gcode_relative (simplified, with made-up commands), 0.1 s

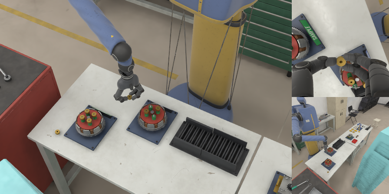R 659 -25 133, 0 -1 -100, -92 39 0, 14, tips 0 -20 158, 15 17 160, -15 16 159. Base. Camera 1534 888 1749, -46 -41 -79, -65 76 -3

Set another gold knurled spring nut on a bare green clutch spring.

G91 G1 X-10.1 Y22.4 Z0.7 A0.0 B0.0 C0.0 S0.5
